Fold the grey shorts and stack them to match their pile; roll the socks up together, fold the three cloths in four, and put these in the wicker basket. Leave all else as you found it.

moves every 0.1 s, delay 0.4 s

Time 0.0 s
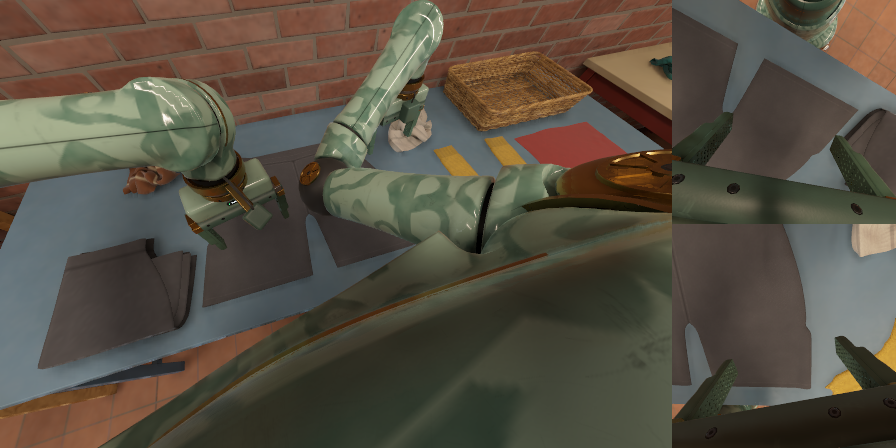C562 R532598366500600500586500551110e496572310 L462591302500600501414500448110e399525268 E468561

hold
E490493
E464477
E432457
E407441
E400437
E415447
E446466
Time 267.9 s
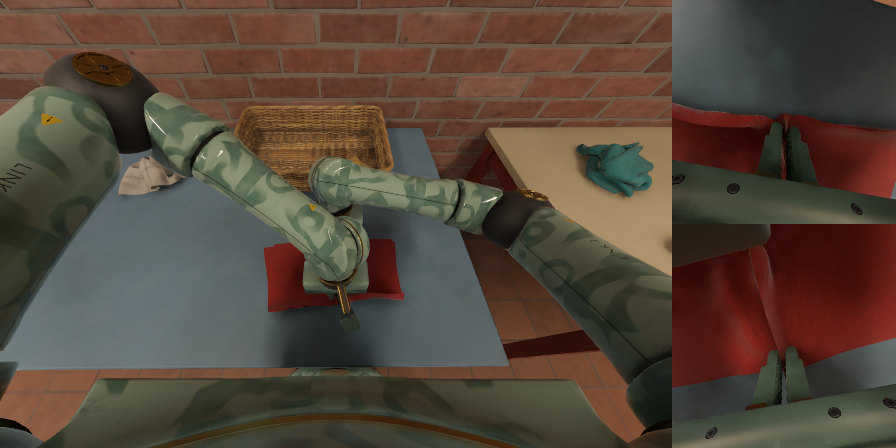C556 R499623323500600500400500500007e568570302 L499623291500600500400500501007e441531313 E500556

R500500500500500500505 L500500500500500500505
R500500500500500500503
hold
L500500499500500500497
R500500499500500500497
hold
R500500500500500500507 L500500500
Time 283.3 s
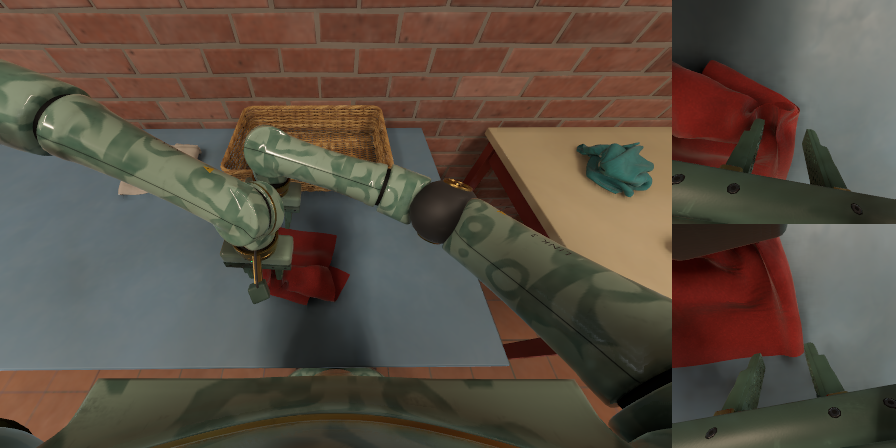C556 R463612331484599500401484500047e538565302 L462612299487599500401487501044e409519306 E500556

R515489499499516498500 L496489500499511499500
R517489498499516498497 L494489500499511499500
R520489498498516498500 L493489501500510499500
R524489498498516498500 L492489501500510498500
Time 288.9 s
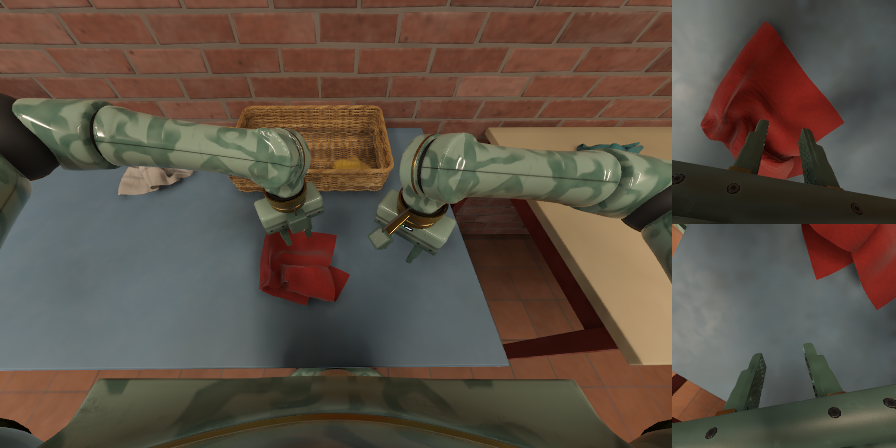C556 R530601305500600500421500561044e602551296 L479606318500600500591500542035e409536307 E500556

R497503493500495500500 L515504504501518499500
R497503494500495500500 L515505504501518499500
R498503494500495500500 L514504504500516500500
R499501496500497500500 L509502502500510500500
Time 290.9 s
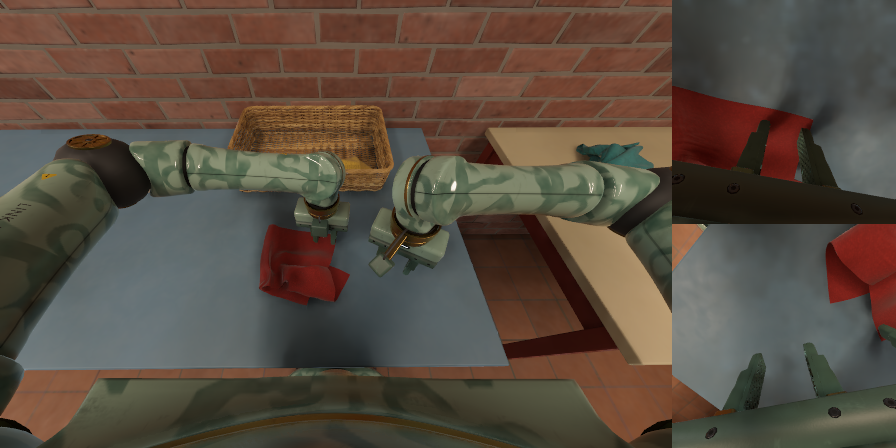C556 R528604300500600500412500548044e600554296 L492623325500600500599500486032e424551310 E500556

hold
hold
L501500499500500500490
L501500499500500500490
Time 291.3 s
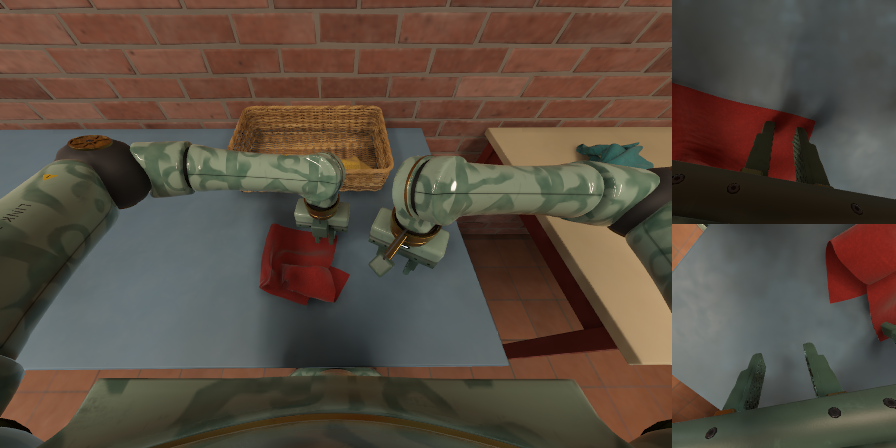C556 R528604300500600500412500548044e600554296 L492623325500600500599500486022e424552310 E500556

L500500500500500499503
hold
L499500500500500500492
L500500499500500500492
L500500499500500500492
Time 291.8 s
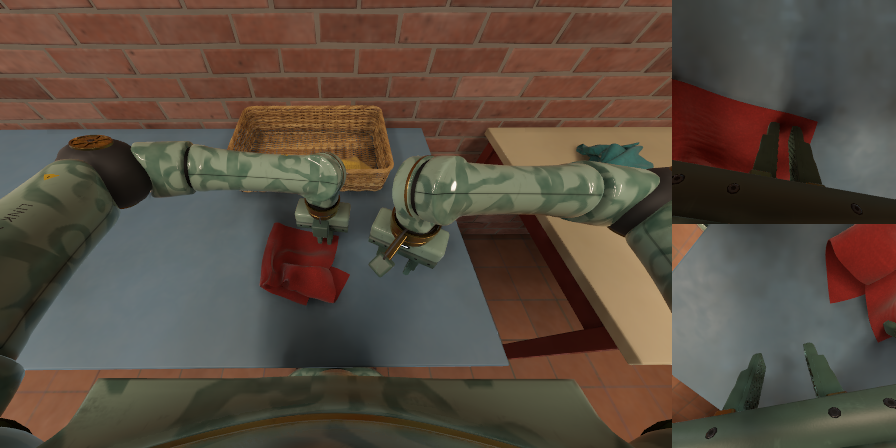C556 R528604300500600500412500548044e600554296 L493623325499600500599501486013e424551310 E500556

L500500499500500500504
L500500500500500500495
hold
hold
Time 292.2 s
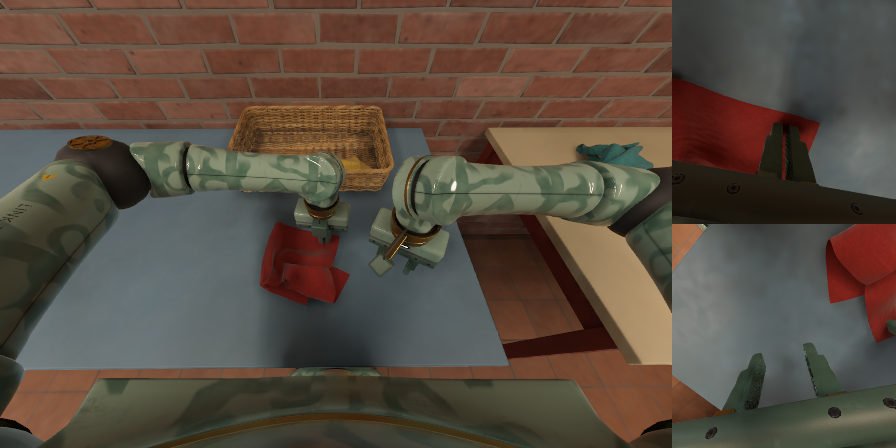C556 R528604300500600500412500548044e600554296 L493623325500600500599500486005e423552310 E500556

hold
hold
hold
hold
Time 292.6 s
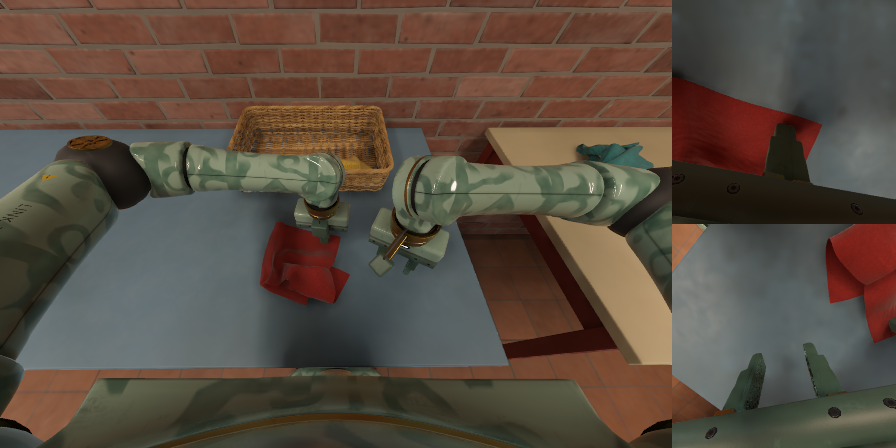C556 R528604300500600500412500548044e600554296 L492623325500600500599500486000e423552310 E500556

hold
L499495499
L498490498
L497487497
L496486497
L494486496
R499500500 L493487495500499500500
R495502500 L489487495500494500500
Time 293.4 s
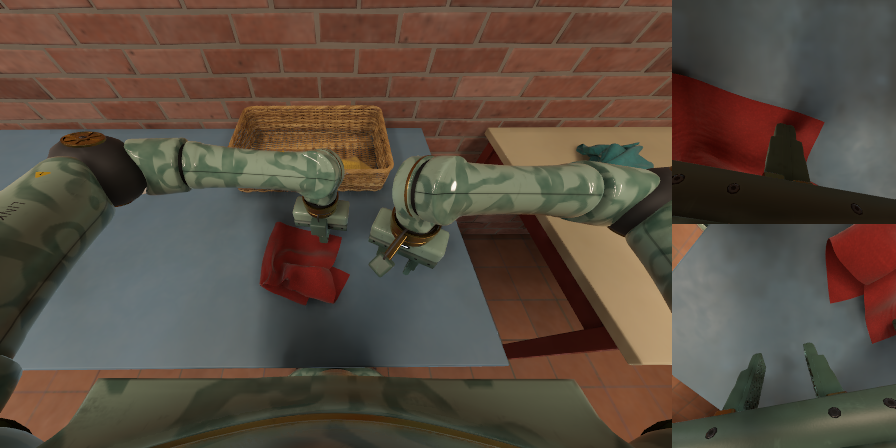C556 R528604300500600500412500548044e600554296 L492620324500600500599500486000e423550310 E500556

R490504499 L484487494500489501500
R482508498e482511507 L478487492500487501500
R475511498 L473487491500486500500
R469513498 L468487491500486500500
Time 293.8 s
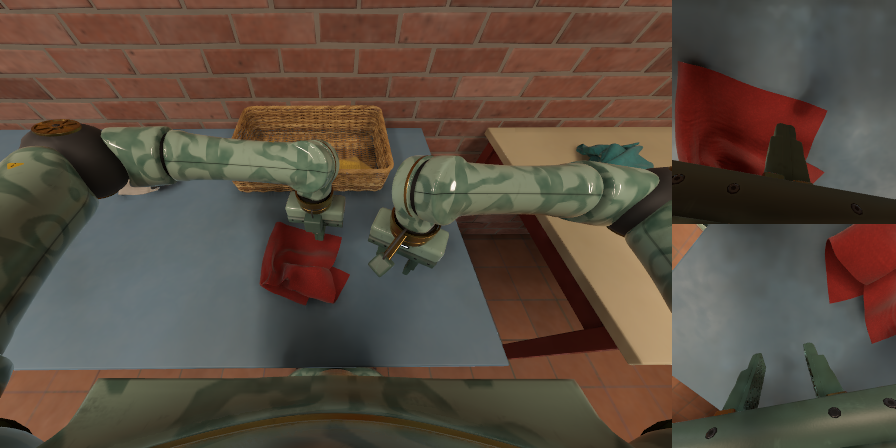C556 R527604300500600500412500548044e599554296 L489614323500600500599500487000e420546310 E500556

R468514498 L467488490500487500500
R479509499 L478493493499492500500
hold
hold
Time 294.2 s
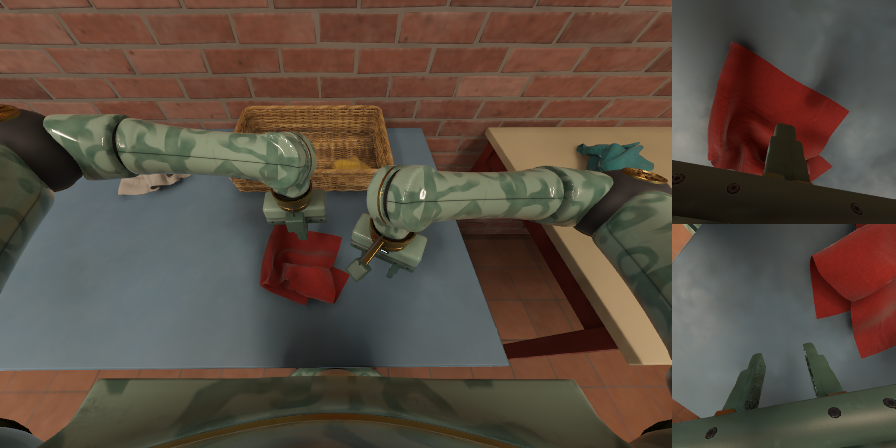C556 R518608300500600500412500548044e592558299 L479609320500600501600500507000e410541308 E500556

hold
hold
hold
R509499498 L516503505500506500512
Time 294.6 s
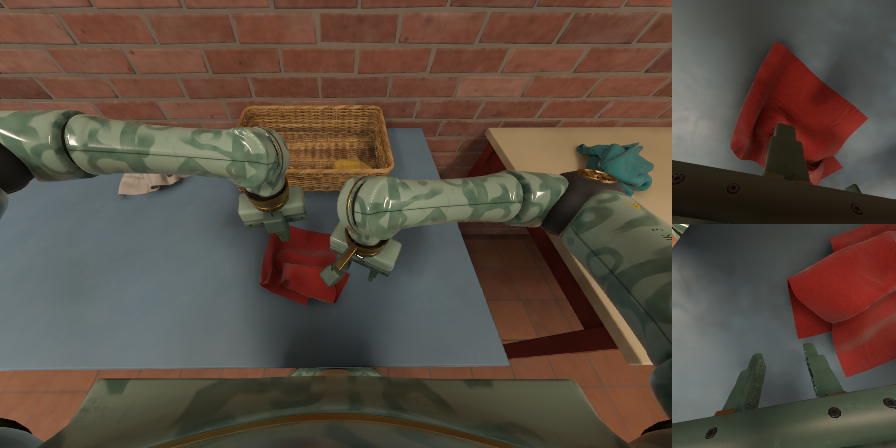C556 R511611300500600500412500548044e583561302 L471606318501600500599500517000e401538304 E500556

R518498497 L531506510500512500523
R522498497 L536508511500514500500
R519498497 L533509510501514500512
R515498496 L528509508501514500500
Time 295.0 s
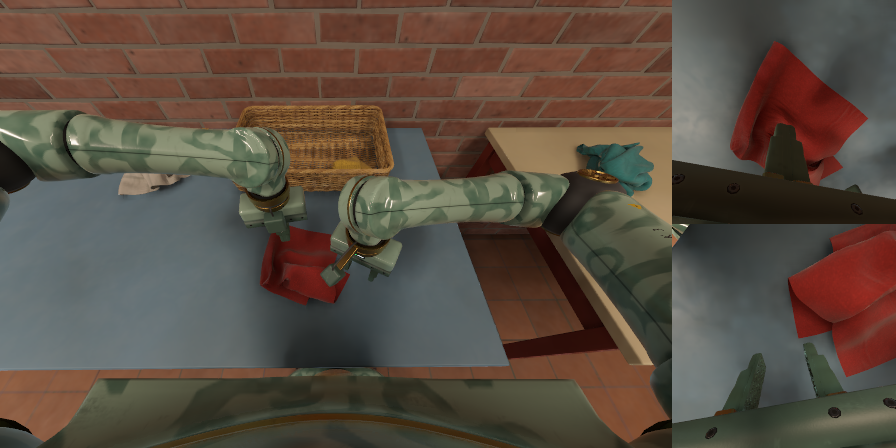C556 R513611299500600500412500548044e585561302 L474607319500600500599500514000e404538305 E500556

R513498497 L523509507501514500511
R510498498e510502494 L517510505500515499500
R506499499 L511510503500513499500
R502500499 L505511501501508500500
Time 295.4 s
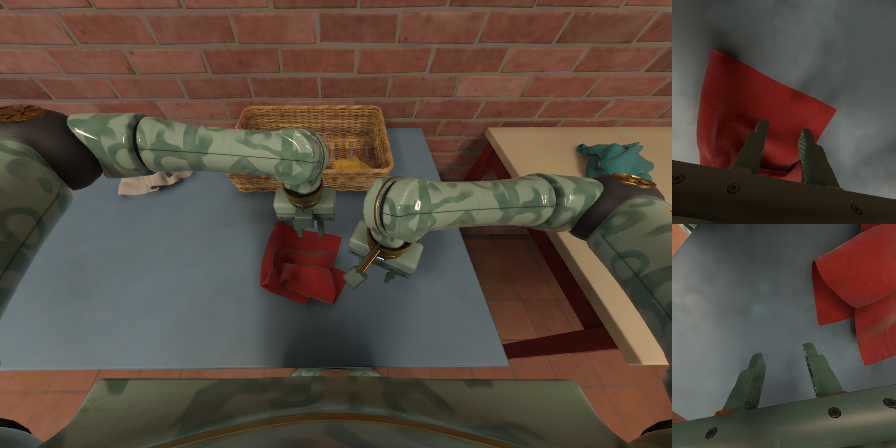C556 R520610298500600500412500548044e591560299 L487610322500600500600500495035e415542309 E500556

L501511500501503500500
L500512499
L499512500
L500513499
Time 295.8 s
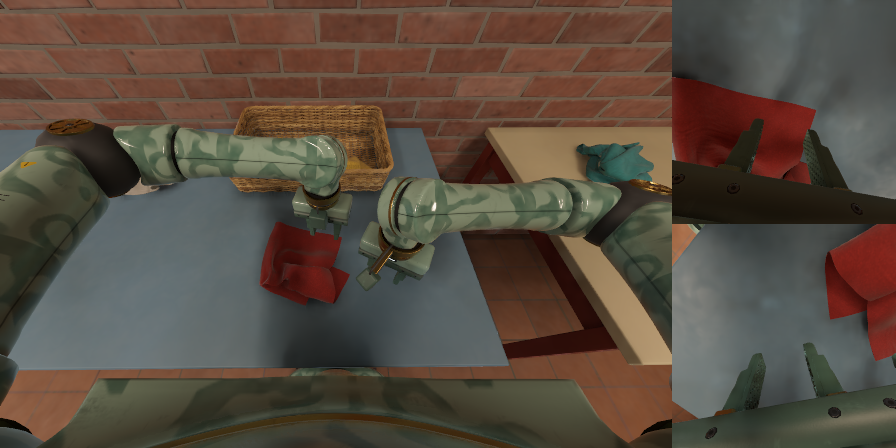C556 R524610298500600500412500548044e596560297 L493615325500600500597500476046e423547310 E500556

L500512499
L500507499
hold
L500501500
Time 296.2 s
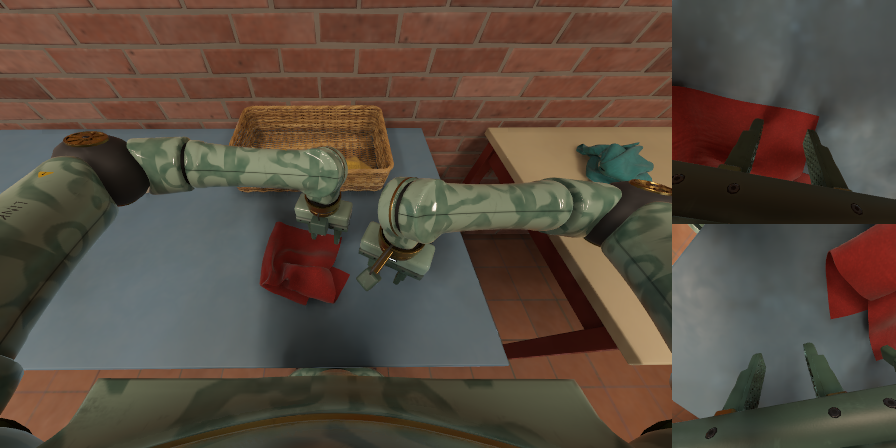C556 R524610298500600500412500548044e596560297 L493620325500600500597500475046e424550310 E500556

hold
hold
L500501500500500500490
L500501500500500499490
hold
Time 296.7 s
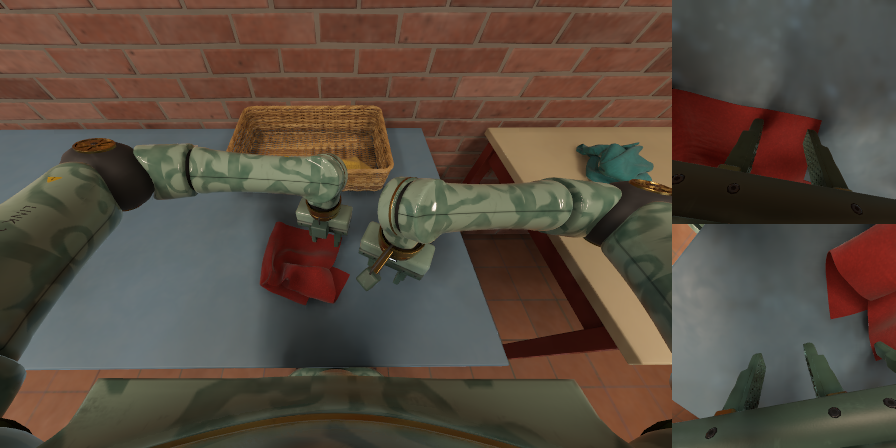C556 R524610298500600500412500548044e596560297 L493623325500600500597501475046e424553310 E500556

hold
hold
L500501499500500500492
hold
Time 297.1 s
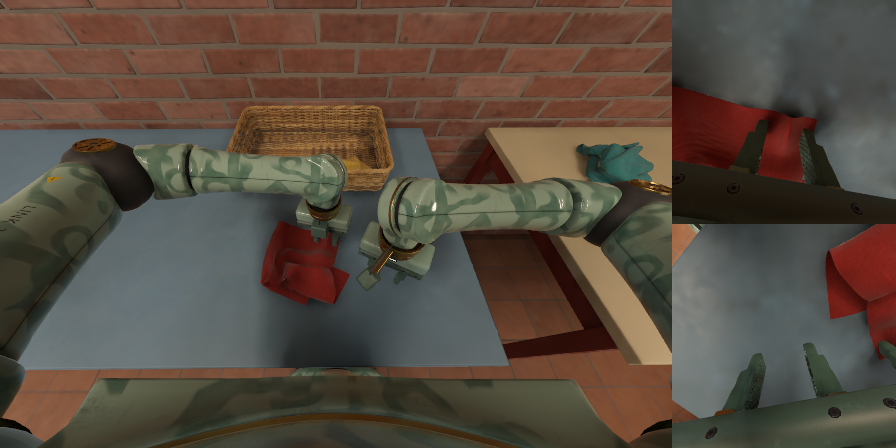C556 R524610298500600500412500548044e596560297 L493623325500600501597500475036e424553310 E500556

hold
hold
L500501499499500500492
hold
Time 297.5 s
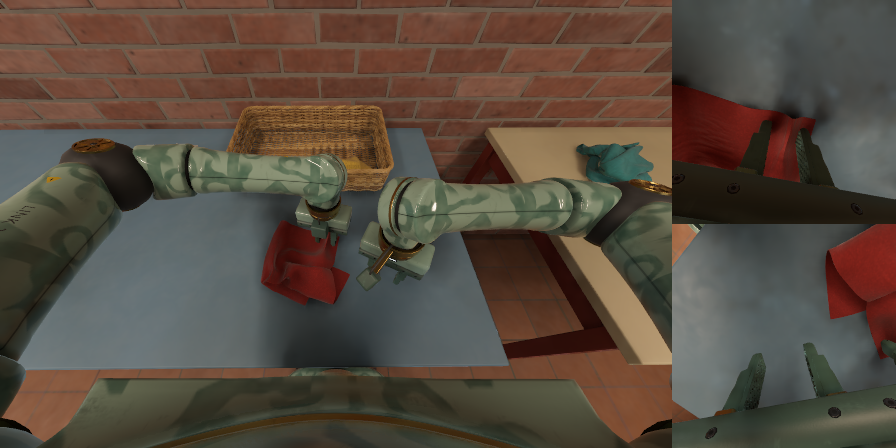C556 R524610298500600500412500548044e596560297 L493623325500600501597500474029e424553310 E500556

hold
hold
L499501500500500500491
hold
L500501500500500500503
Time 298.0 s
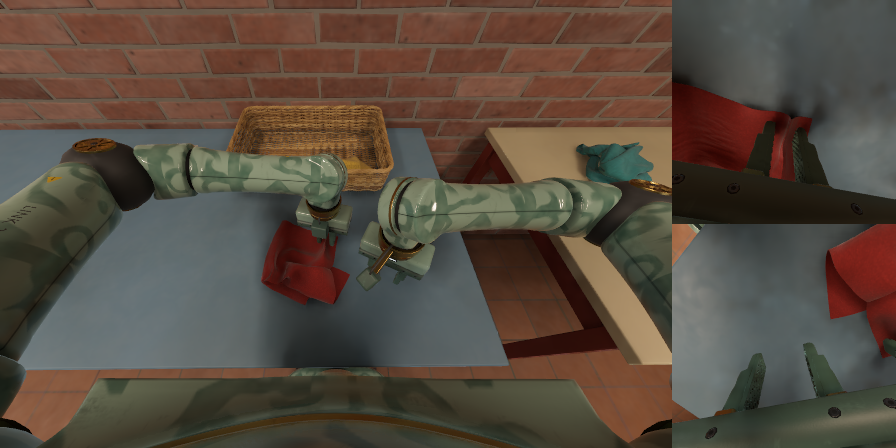C556 R524610298500600500412500548044e596560297 L493623324500600500597500474021e424553310 E500556

hold
L499501500500499500492
L499501500500499500492
L499501500500500500503
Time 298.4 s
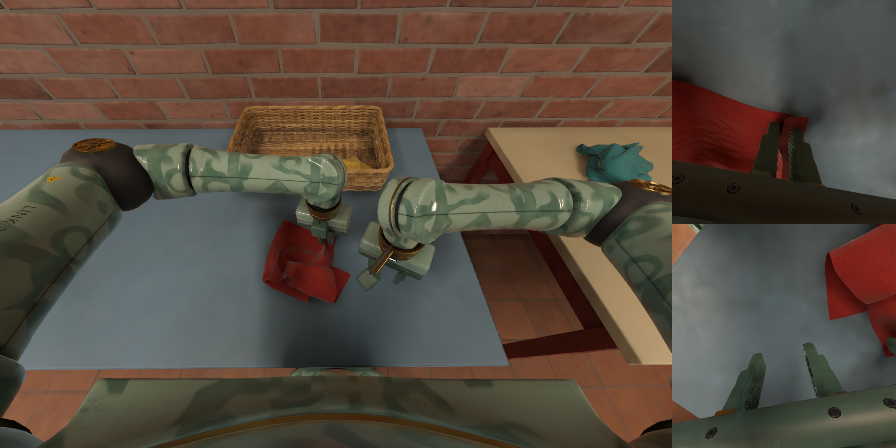C556 R524610298500600500412500548044e596560297 L493623325500600500597500474014e424553310 E500556

hold
L499501499500500500495
hold
hold
hold
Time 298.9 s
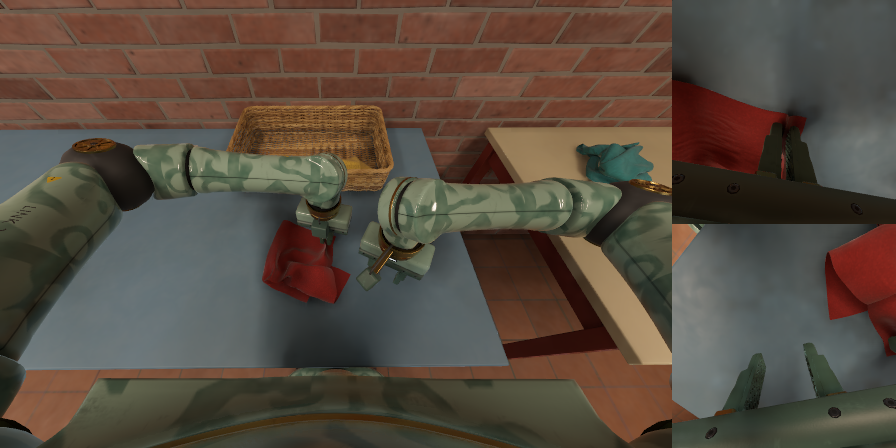C556 R524610298500600500412500548044e596560297 L493623325500600500597500475007e424553310 E500556

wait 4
L499495499
L498489498
L497486497
L495486496
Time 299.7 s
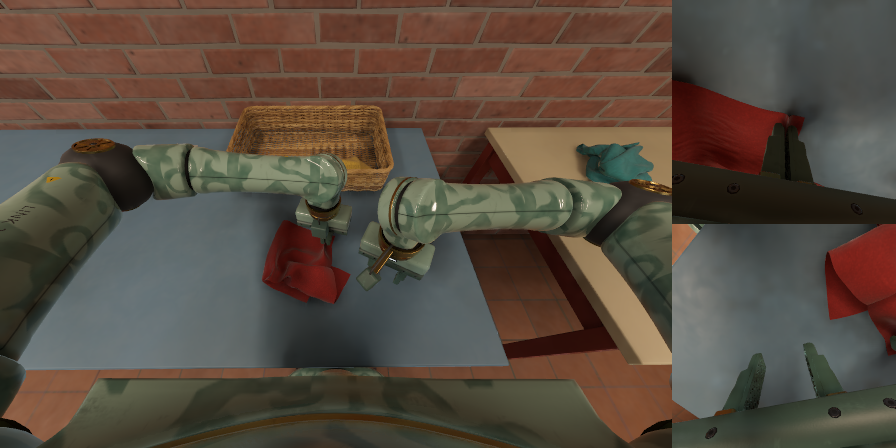C556 R524610298500600500412500548044e596560297 L493623324500600500597500475002e424553310 E500556

L494487497
L493488496500499500500
R498500500 L491488495500494500500
R495500500 L488488495500489500500
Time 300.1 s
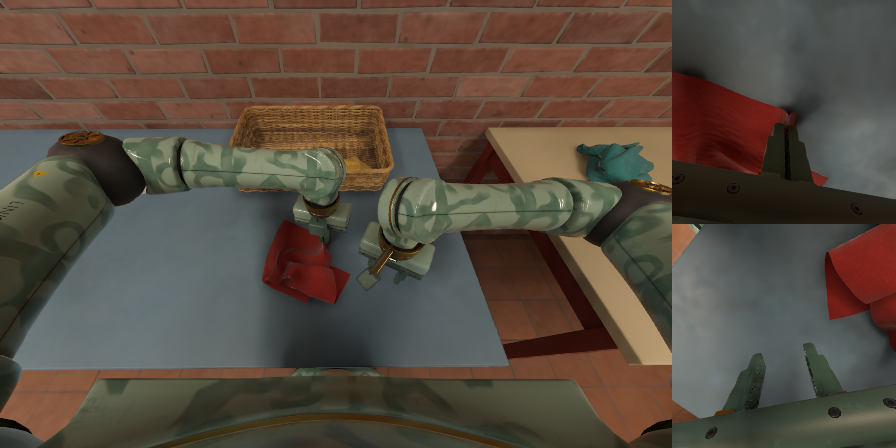C556 R524610298500600500412500548044e596560297 L492618323500600500597500475002e422549310 E500556

R490501501 L483489495499487500500
R486502501 L479490495500486500500
R482503501 L475491494500486501500
R479503502 L472490493500486501500
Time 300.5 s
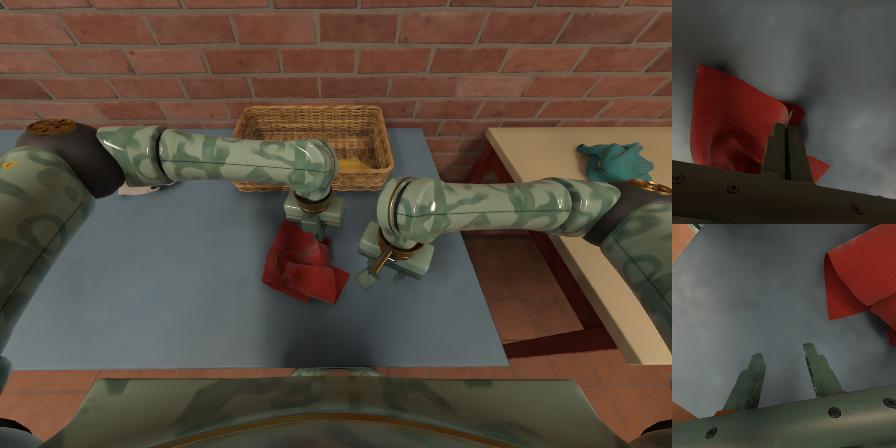C556 R523610298500600500412500548044e595560297 L488613322500600501599500483002e417545309 E500556

R476503503 L470491493499486500500
R476503502 L470492493499487500500
R485502501 L480495495500492500500
R495500500
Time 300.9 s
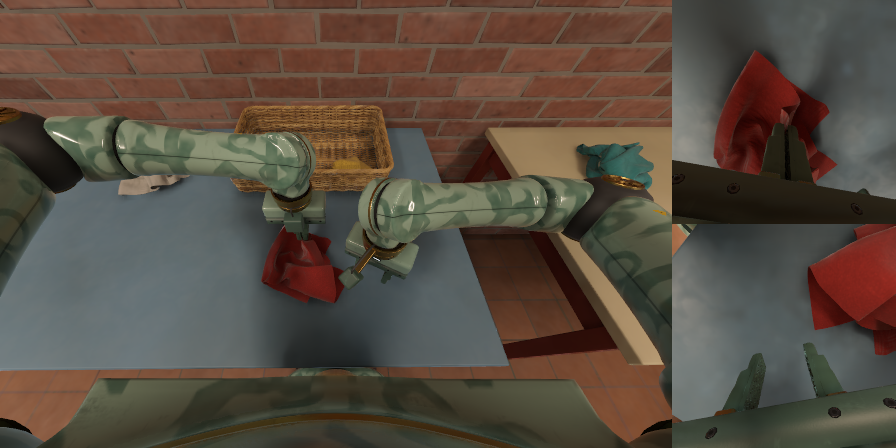C556 R517611298500600500412500548044e590561299 L479609320500600501600500502002e410541307 E500556

hold
L501500500
hold
hold
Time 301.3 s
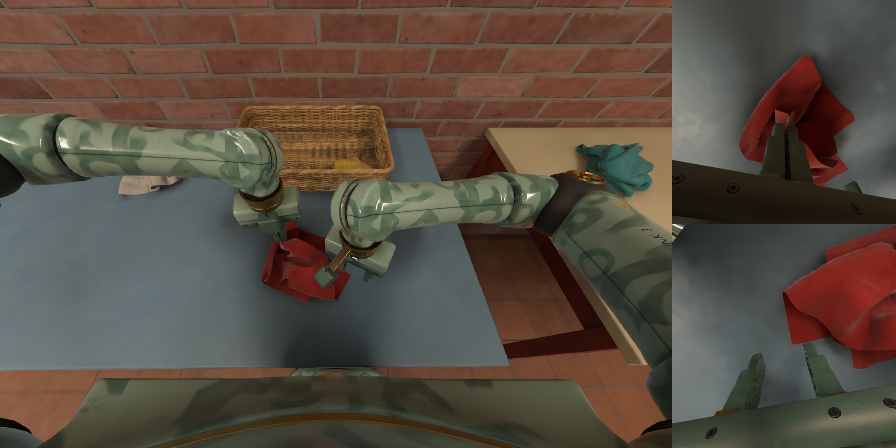C556 R509612300501600500412500548044e581562303 L469606318501600500599499517002e399538303 E500556

hold
hold
hold
hold
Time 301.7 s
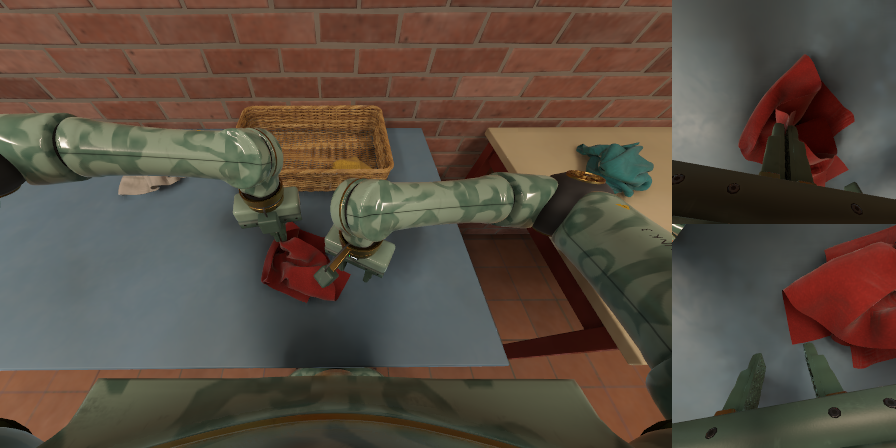C556 R509612300500600500412500548044e581562303 L469606318500600500599500517002e399538303 E500556

R492506500
R485512501500501500500
R485513502500502500500
R489512501500503500500
R494511500
R498509500e499511495
R500508500
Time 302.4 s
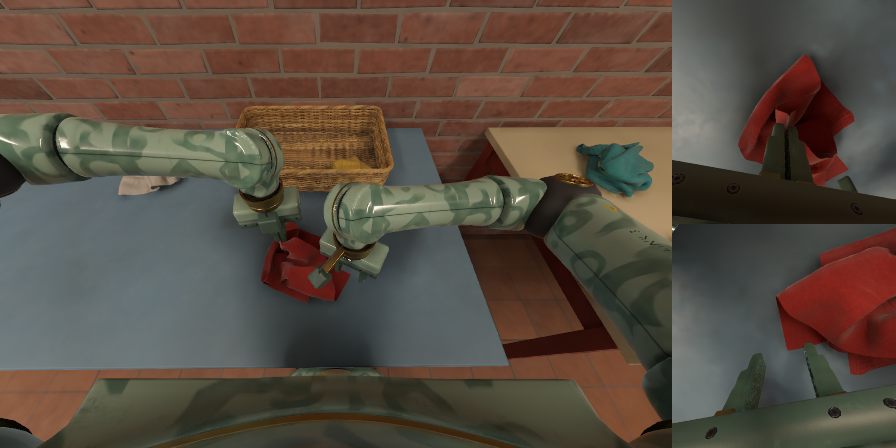C556 R505616300500600500413500549044e576565303 L469606318500600500599500517002e399538303 E500556

R501507500
R500507499
R500506499
hold
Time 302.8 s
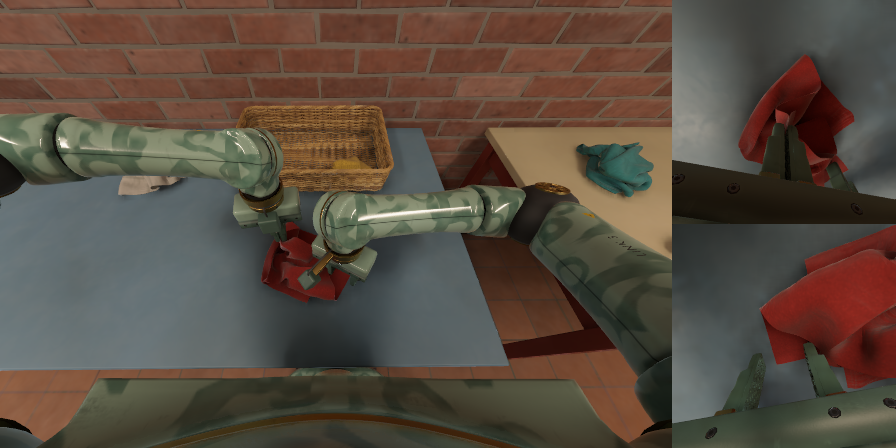C556 R503621301500600500414500551044e575569301 L469606318500600500599500517002e399538303 E500556

hold
hold
R500502500
R500503500
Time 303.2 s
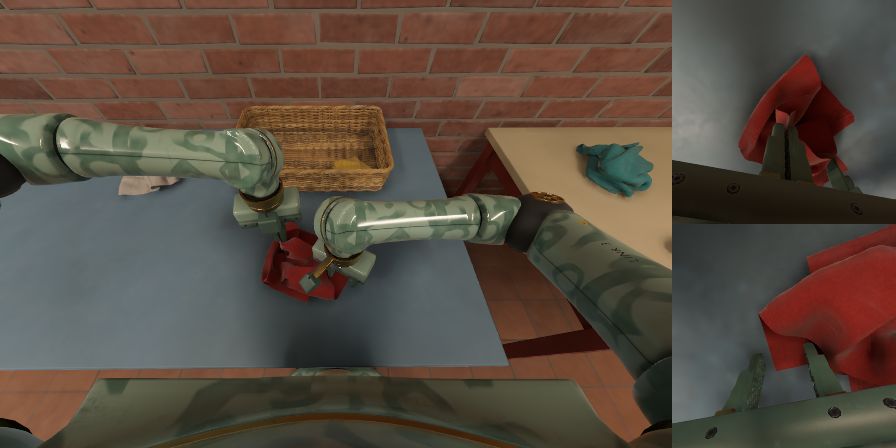C556 R503623301500600500414500551044e575570301 L469606318500600500599500517002e399538303 E500556

hold
R501503499500500500503
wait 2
R500503500499500499500
hold
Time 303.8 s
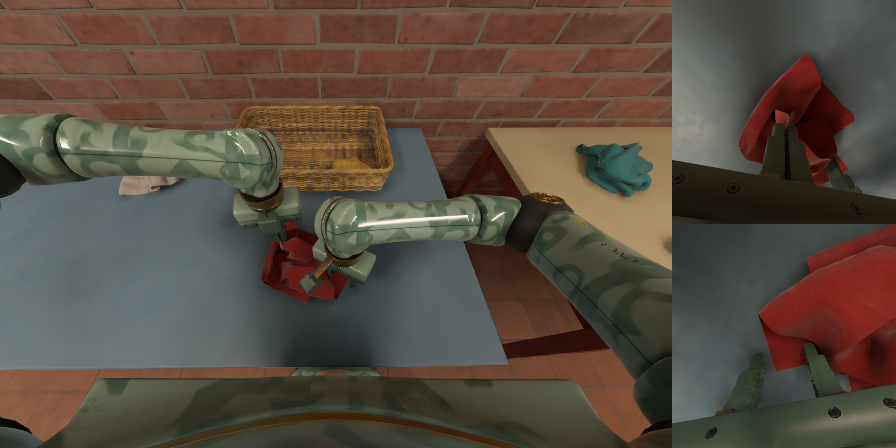C556 R503623301500600501414499550044e575571301 L469606318500600500599500517002e399538303 E500556

hold
R500503499499500499492
hold
R501503499
R501503499500500500493
